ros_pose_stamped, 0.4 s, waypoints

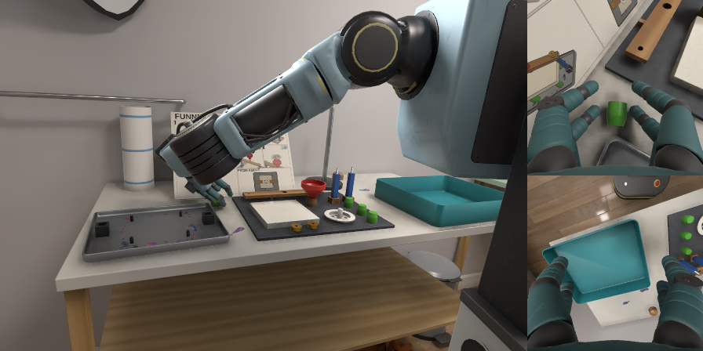R 441 -208 289, 0 0 -100, 0 100 0, 112, tips 19 -66 131, 19 66 131, -19 66 131, -19 -66 131. L 482 482 33, 53 -49 -70, -68 -73 0, 40, tips 19 28 131, 19 -28 131, -19 -28 131, -19 28 131. Base. Camera -390 389 338, 96 -4 -26, -3 -100 6
right_pose: {position: {x: 0.4413, y: -0.2077, z: 0.2889}, orientation: {x: 0.000, y: -1.000, z: 0.000, w: 0.001}}
right_gripper: {position: 0.1117}
right_thumb: {thumb_x: 0.0186, thumb_y: -0.0659, thumb_z: 0.1312}
right_index: {index_x: 0.0186, index_y: 0.0657, index_z: 0.1312}
right_middle: {middle_x: -0.0186, middle_y: 0.0657, middle_z: 0.1312}
right_ring: {ring_x: -0.0186, ring_y: -0.0657, ring_z: 0.1312}
left_pose: {position: {x: 0.4824, y: 0.4816, z: 0.0334}, orientation: {x: 0.856, y: -0.339, z: 0.363, w: 0.142}}
left_gripper: {position: 0.0396}
left_thumb: {thumb_x: 0.0186, thumb_y: 0.0278, thumb_z: 0.1313}
left_index: {index_x: 0.0186, index_y: -0.0280, index_z: 0.1309}
left_middle: {middle_x: -0.0186, middle_y: -0.0279, middle_z: 0.1309}
left_ring: {ring_x: -0.0186, ring_y: 0.0278, ring_z: 0.1309}
base: {forward: 0.0000, left: 0.0000, turn_left: 0.000}

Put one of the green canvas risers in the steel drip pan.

right_pose: {position: {x: 0.4413, y: -0.2074, z: 0.2895}, orientation: {x: 0.000, y: -1.000, z: 0.000, w: 0.001}}
left_pose: {position: {x: 0.4784, y: 0.4837, z: 0.0314}, orientation: {x: 0.857, y: -0.339, z: 0.363, w: 0.141}}
left_gripper: {position: 0.0395}
left_middle: {middle_x: -0.0186, middle_y: -0.0284, middle_z: 0.1308}
left_ring: {ring_x: -0.0186, ring_y: 0.0286, ring_z: 0.1307}
base: {forward: -0.0002, left: 0.0001, turn_left: 0.001}
